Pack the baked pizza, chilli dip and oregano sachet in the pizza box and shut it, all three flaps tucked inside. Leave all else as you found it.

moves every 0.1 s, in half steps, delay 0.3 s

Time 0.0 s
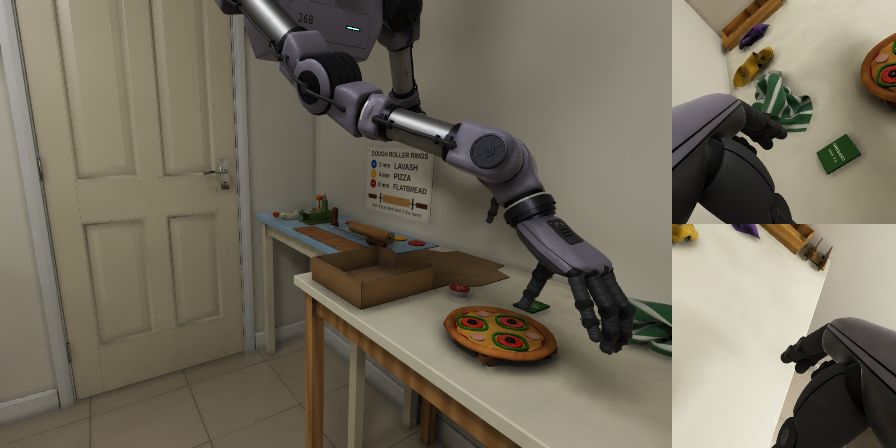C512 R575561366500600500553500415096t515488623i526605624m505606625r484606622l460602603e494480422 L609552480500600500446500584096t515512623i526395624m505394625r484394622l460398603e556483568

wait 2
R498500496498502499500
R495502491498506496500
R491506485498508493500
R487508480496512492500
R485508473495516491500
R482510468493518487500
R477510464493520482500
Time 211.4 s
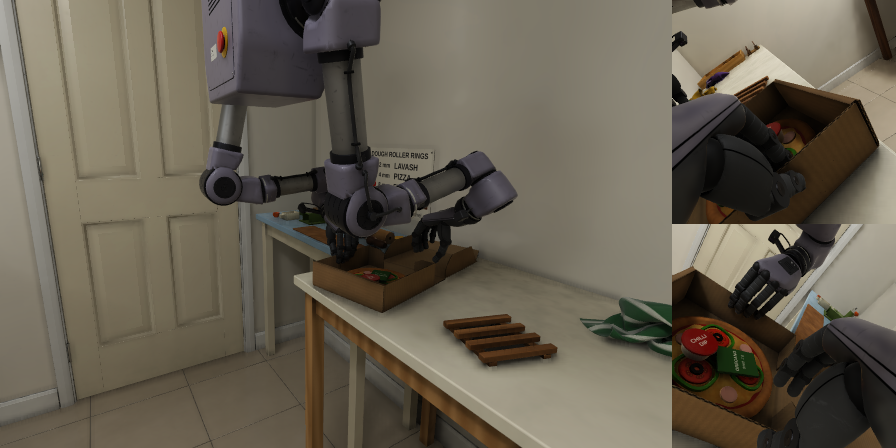C512 R556571474485597519441476577040t515519624i523575625m505575625r487575622l466575609e506533418 L501584500504597474451524584000t523456622i521445625m505449625r489452621l472453609e425532490

hold
R494520498t500501500i500499500m500499500r500499500l500498500
R488538497t500504500i500496500m500495500r500495500l501495500
R488546497
R494540498t500504500i500496500
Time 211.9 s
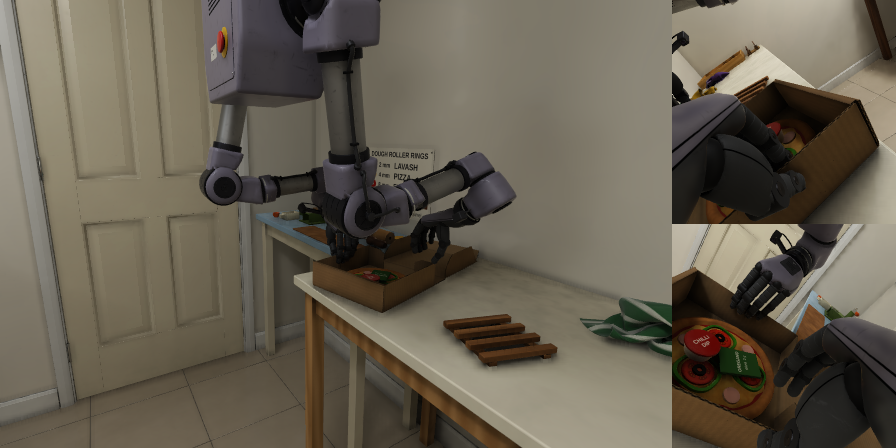C512 R555571473485597519441476577040t515519624i523575625m505575625r487574622l466575609e506533417 L501584500504597474451524584000t523456622i521445625m505449625r489452621l472453609e425532490

R497536498t501509498i500496499
R498532499t500499500i500499500
R500522500t500501500i500499500m500499500
Rt500509498i500494499m500496499
Rt500499501i500500501m500499500
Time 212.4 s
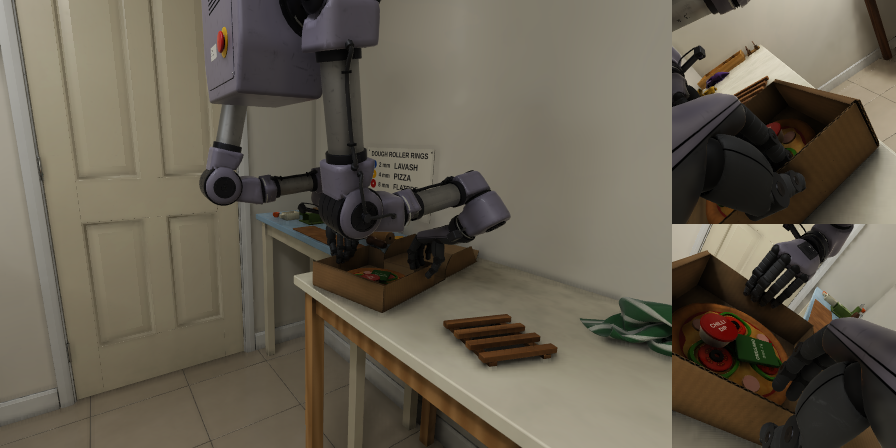C512 R553583472485597519441476577027t516527623i522569625m505570625r487570622l467571609e504533416 L501584500504597474451524584000t523456622i521445625m505449625r489452621l472453609e425532490

Rt500503500i500498500m500499500r500498500l501497500
Rt501513496i499493498m500495499r501494500l501494500
Rt500500501i500498500m500498501r500497500l501498500
Rt500500502i500497501m500496501r500496500l501496500
Rt499496503m500497501r500495500l501495500
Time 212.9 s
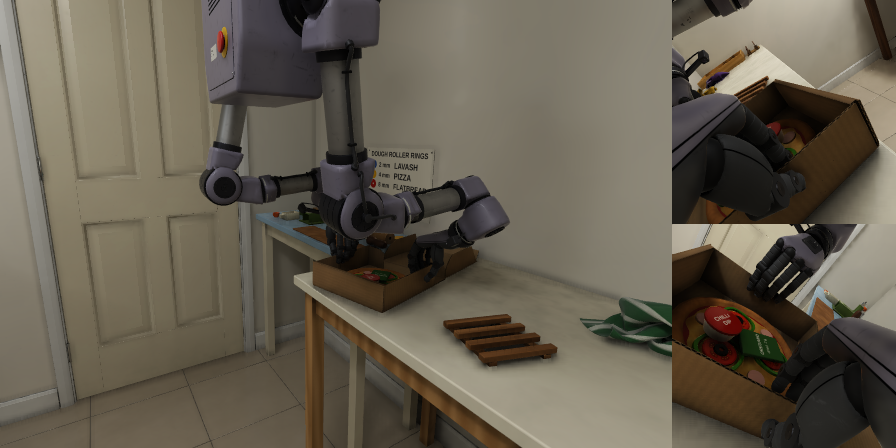C512 R553584473485597519441476577020t515531623i522565625m505567625r487568622l468568609e504533416 L501584500504597474451524584000t523456622i521445625m505449625r489452621l472453609e425532490

Rt500502501i500496501m500495500l501495500
Rt500505500i499494500m500494500r500495500l501495500
Rt500506500i499493500m500494500r500495500l500501500
Rt500505500i499493500m500494500r500495500
Ri499493500m500494500r500495500
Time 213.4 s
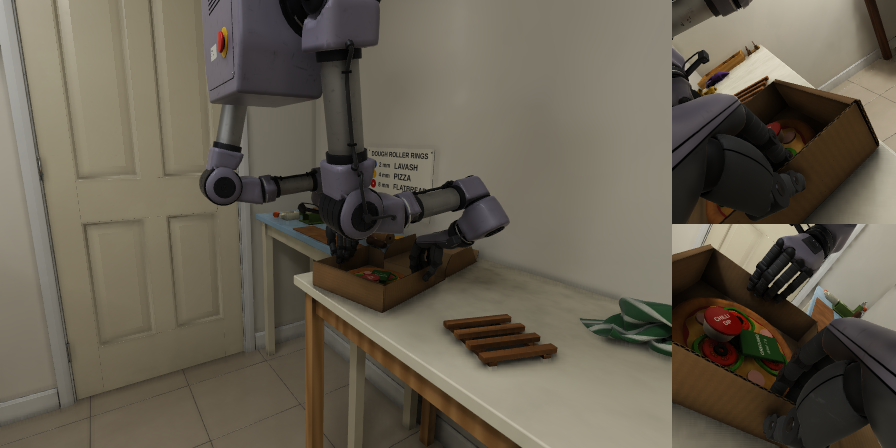C512 R553584473485597519441476577012t515534625i522560626m505560626r488561622l469562609e504533416 L501584500504597474451524584000t523456622i521445625m505449625r489452621l472453609e425532490

Rt500500499m500494499r500497500
Rt501517494i499491496m500496498r500497499l500499500 Lt502466478r500504498
Rt504533484i499484491m500493495r500494498l500498500
Rt506543475i498480488m500490494r501493497l500497500
R500498500m500490494
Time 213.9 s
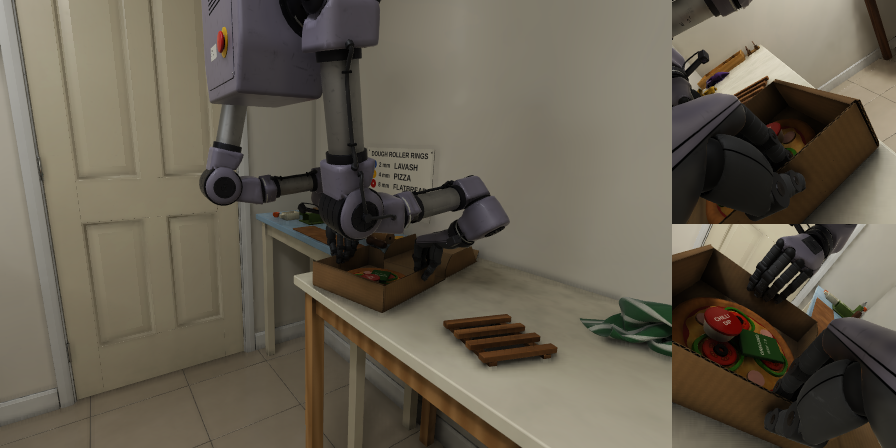C512 R553584473485597519441476577000t515536624i521551626m505553626r488556622l468564609e504533416 L501584500504597474451524584000t523455622i521445625m505449625r489452621l472453609e425532490

R497498493500504500500i498480489m500489494r501492497l500497499 L507498504500500500500
R496498485500508500500t508539477r501492496l500496499 L512500508500502500500
R496498481500510500500l500496499 L515500510500502500500
R496498481500510500500i498479489l500498500 L516498508500502500500
R495500479500510500500 L516498508500502500500
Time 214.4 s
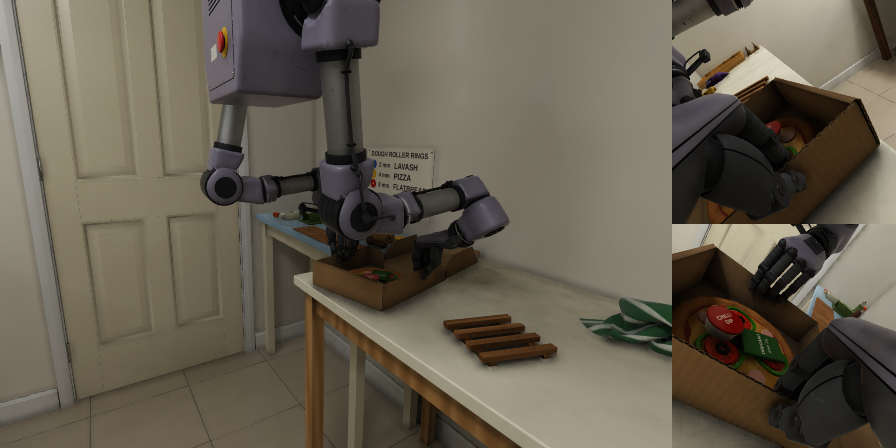C512 R552584471486597519443476579000t514540623i521551625m505553625r488556622l469562609e503534414 L502584501503597474452524584000t523456622i521445625m505449625r489452621l472453609e426533491

R493500478502508501500 L516498508500502500500
R493500478501508503500t508539477i498478488l499498500 L518498510500502500500
R492498480500510500500 L519500508500502500500
R491498482500510500500r500494498l500498500 L519500508r501508496l501504498
R491500482500508500500 L517498507500500500500
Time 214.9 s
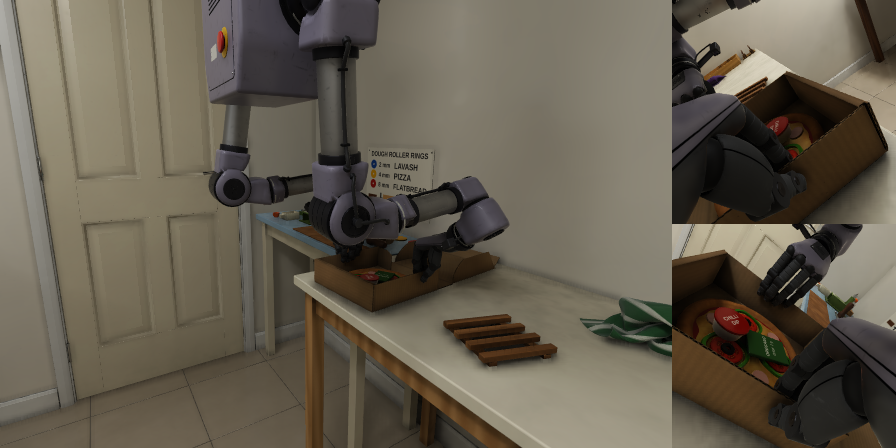C512 R551584466487597520449476582000t514541623i521552625m505553625r488555621l469560609e500535408 L505584503502597474456524586000t523456622i521446625m505448626r489450622l471450610e431534494

R493500488 L514498505i498521489l501506498
Ri498477487l500498500 L509498504
hold
Li498520490
R498500499t506530485i499482491m500492496r500496498l500499500
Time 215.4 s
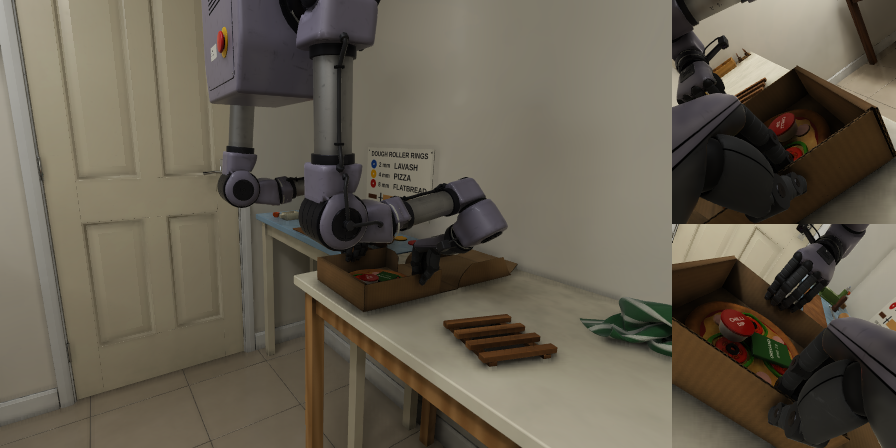C512 R550583462488597521453476585000t515541623i521552625m505553625r489554621l470558609e496535403 L508584504501597474459524588000t523458623i521447625m505448626r489449622l471448610e435534495

Rt502511496i499494497m500497498r500499500
Rt500499500i500501500m500501500r500501500l500501500
hold
Rm500501500r500501500l500502500
Rt500500499i500501500m500501500r500501500l500502500
Rt500498500i500503500m500503500r500503500l499503500
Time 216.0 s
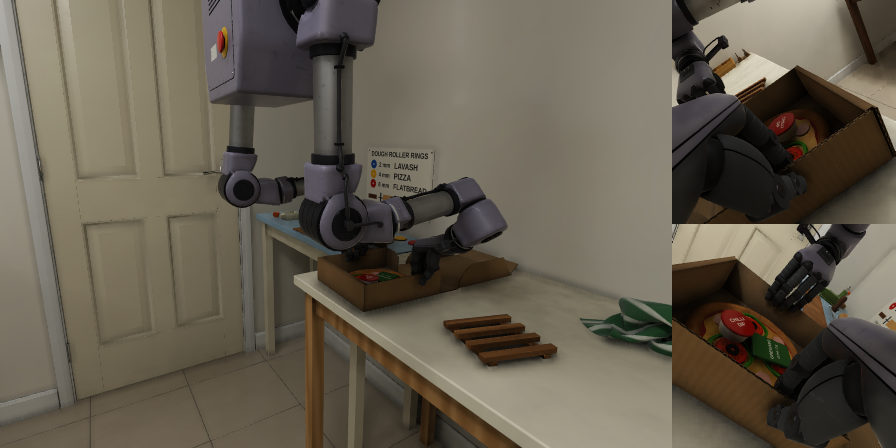C512 R550583462488597521453476585001t514538624i521554625m505554625r488555621l470558609e496535403 L508584504501597474459524588000t523458623i521446625m505448626r489449622l471449610e435534495

Rt501494500i501509500m500506500r499506499l499506500
Rt501490501i501510500m500509500r499510500l498507500
Rt501493500r499507500l499506500
Rt500496500 Li498520490l502505498
Rt500499500l500499500 Lm500512493l502505498
